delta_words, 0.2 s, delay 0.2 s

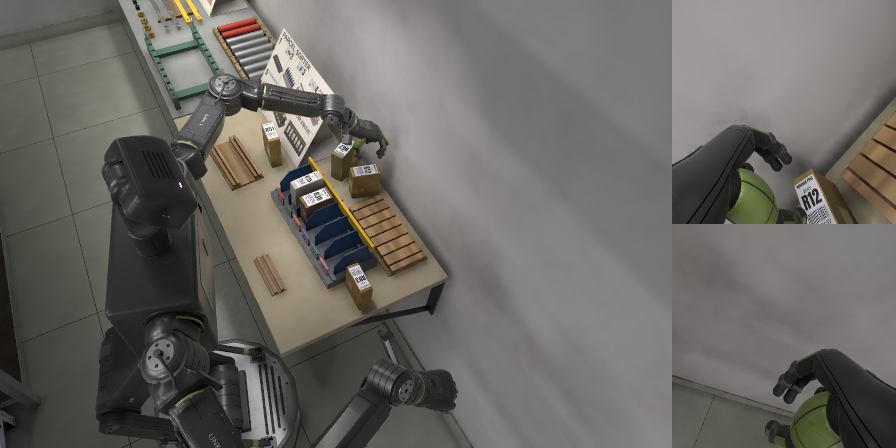R 209 1063 338, 2 100 1, 98 -2 21, 26, tips 15 26 125, 24 67 125, 6 67 125, -10 40 66, -22 39 59. L 119 1138 1101, 5 100 1, -98 5 -20, 49, tips 15 -15 125, 24 -79 126, 7 -79 126, -10 -41 66, -22 -39 60. Base. Camera 1326, 1 81 59, 100 -1 0

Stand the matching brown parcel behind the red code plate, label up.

R left 1 up 1 close 1t500500500i500501500m500500500r500500500l500500500 L left 4 down 6 away 5 tipaway 0 open 21t500515500i500485500m500486500l500500500 B500500500
